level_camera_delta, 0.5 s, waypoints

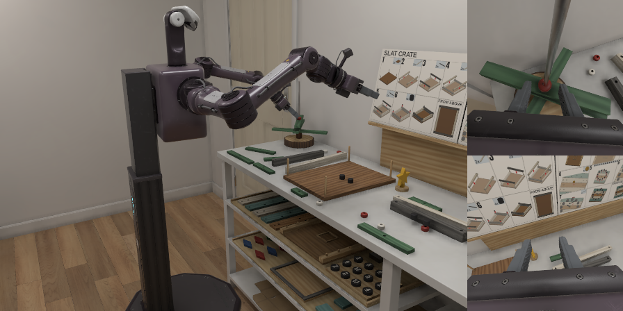R 447 261 1439, 88 44 18, 21 0 -98, 44. L 310 503 2245, 71 71 1, 1 0 -100, 44. Base. Camera 668, -1 30 95, 100 4 0

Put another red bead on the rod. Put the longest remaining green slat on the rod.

R460590460496464510500 L410480470500521500500 B500500499
